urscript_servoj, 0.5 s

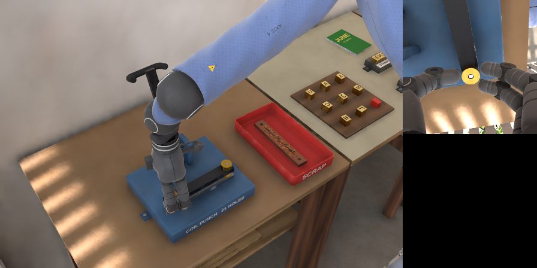R joints 127 -4 -108 101 -63 32 31, 597 255 884, -1 0 -100, -97 25 1, 28, tips 0 -26 159, 15 25 160, -15 24 160. Torso joints 445. Camera -11 579 1779, 58 -40 -71, -57 -82 -1
servoj([2.2110, -0.0702, -1.8799, 1.7554, -1.0943, 0.5661, 0.5483])
rq_move(208)
set_thumb([0.000, -0.026, 0.159])
set_index([0.015, 0.025, 0.160])
set_middle([-0.015, 0.024, 0.160])
set_torso([0.445])

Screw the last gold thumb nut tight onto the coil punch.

servoj([2.2932, -0.0927, -1.9705, 1.7748, -0.9468, 0.6105, -0.3503])
rq_move(207)
